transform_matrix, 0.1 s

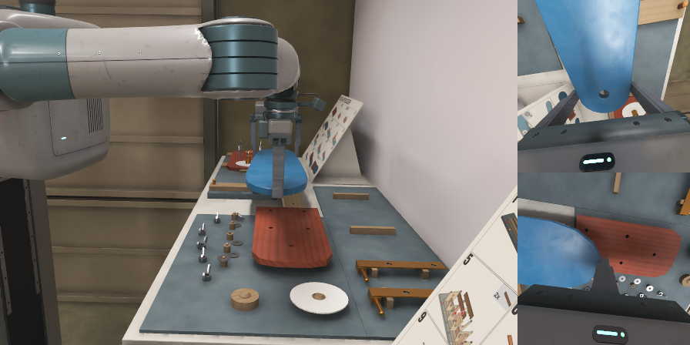R 513 131 91, 0 -1 -100, 16 -99 1, 0. L 445 549 94, -2 18 -98, -99 -16 -1, 123. Base. Camera 636 -765 360, -18 95 -24, 98 19 2
right matrix: 0.987 0.159 0.001 0.513 0.159 -0.987 -0.010 0.131 -0.001 0.010 -1.000 0.091; gripper: 0.000
left matrix: 0.160 -0.987 -0.020 0.445 -0.971 -0.161 0.177 0.549 -0.178 -0.008 -0.984 0.094; gripper: 0.123
base: 0.000 0.000 0.000

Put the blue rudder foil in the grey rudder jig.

right matrix: 0.987 0.162 -0.006 0.444 0.162 -0.987 0.002 0.158 -0.006 -0.003 -1.000 0.100
left matrix: 0.159 -0.987 -0.026 0.378 -0.972 -0.161 0.169 0.571 -0.171 -0.002 -0.985 0.101; gripper: 0.112
